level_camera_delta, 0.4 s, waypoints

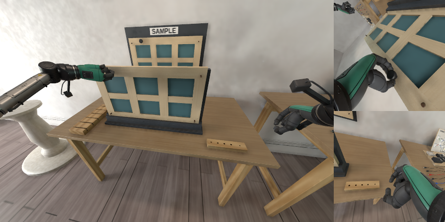R 385 289 303, -24 95 21, 62 -2 79, 8, tips 18 30 106, 18 63 108, 7 43 74, -10 40 66, -21 39 60. L -322 149 612, 18 2 98, -95 -27 18, 23, tips 14 -28 124, 24 -66 125, 6 -65 125, -10 -42 56, -22 -42 51. Base. Head 10 24. Camera 1272, -2 56 83, 100 3 0

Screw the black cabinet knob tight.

R500500501500500500501t500500500i500500500m500500500r500500500l500500500 L501503501517499599485t506467487i498517494m499514494r500499499l501501500 E499500
